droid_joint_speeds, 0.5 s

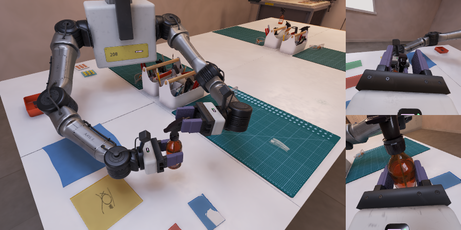R joints 66 16 -74 51 -18 52 -100, 677 16 129, 9 100 0, 100 -9 0, 49. L joints 65 12 -41 47 136 -76 -81, 679 34 246, -11 -99 12, -99 11 0, 46. Torso joints 272. Base. Camera 1089 -164 593, -75 30 -59, 37 93 2

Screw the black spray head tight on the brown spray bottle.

[0.00, 0.00, 0.00, 0.01, 0.00, 0.00, 0.00, 0.59, 0.41, 0.15, -0.41, 0.15, -0.42, -0.04, 0.89, 0.51, 0.000, 0.000, 0.000, 0.000]
